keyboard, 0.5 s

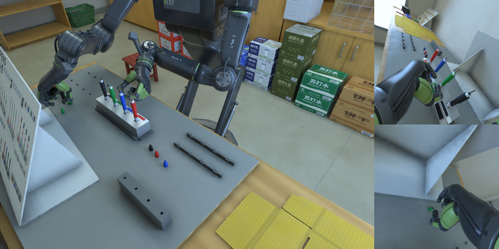R -452 497 681, 1 100 0, -96 1 -27, 12, tips 18 28 106, 18 66 108, 6 44 74, -10 40 66, -21 39 59. L -230 463 672, -71 39 -59, -64 0 77, 8, tips 18 -31 106, 18 -64 108, 6 -43 74, -10 -40 66, -22 -39 60. Base. Camera 1361, -2 66 75, 100 3 0

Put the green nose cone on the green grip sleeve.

R> f14
